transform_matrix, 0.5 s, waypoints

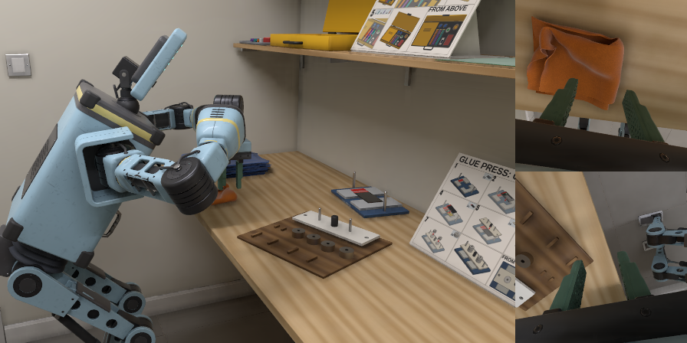R 362 -335 201, -1 -1 -100, -100 8 1, 40. L 461 75 85, 0 3 -100, -7 -100 -3, 56. Base. Camera -28 -1552 613, 35 89 -28, 93 -36 0
right matrix: -0.081 -0.997 -0.006 0.362 -0.997 0.081 -0.009 -0.335 0.010 0.005 -1.000 0.201; gripper: 0.040
left matrix: 0.997 -0.073 0.000 0.461 -0.073 -0.997 0.031 0.075 -0.002 -0.031 -1.000 0.085; gripper: 0.056
base: 0.000 0.000 0.000

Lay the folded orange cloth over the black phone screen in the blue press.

right matrix: -0.081 -0.997 -0.006 0.362 -0.997 0.081 -0.009 -0.334 0.009 0.005 -1.000 0.201
left matrix: 0.997 -0.073 -0.001 0.461 -0.073 -0.996 0.044 0.070 -0.004 -0.044 -0.999 0.083
